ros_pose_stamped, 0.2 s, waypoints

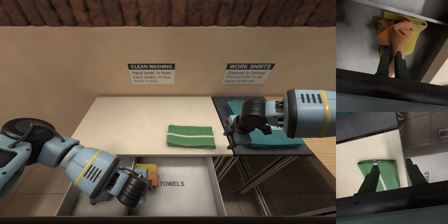R 464 -269 923, 18 0 -98, -98 0 -18, 55. L 335 105 786, 38 0 -92, 92 0 38, 12. Base. Head 0 44. Camera 139 0 1411, 72 0 -69, 0 -100 0
right_pose: {position: {x: 0.4636, y: -0.2690, z: 0.9225}, orientation: {x: -0.704, y: 0.705, z: -0.064, w: 0.065}}
right_gripper: {position: 0.0547}
left_pose: {position: {x: 0.3345, y: 0.1047, z: 0.7859}, orientation: {x: 0.695, y: 0.692, z: 0.137, w: 0.138}}
left_gripper: {position: 0.0115}
base: {forward: 0.0000, left: 0.0000, turn_left: 0.000}
head: {pan: -0.001, tilt: 0.767}

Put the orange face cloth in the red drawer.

right_pose: {position: {x: 0.4633, y: -0.2686, z: 0.9222}, orientation: {x: -0.702, y: 0.706, z: -0.064, w: 0.067}}
left_pose: {position: {x: 0.3067, y: 0.1049, z: 0.7652}, orientation: {x: 0.707, y: 0.696, z: 0.089, w: 0.091}}
left_gripper: {position: 0.0066}
base: {forward: 0.0001, left: 0.0005, turn_left: 0.000}
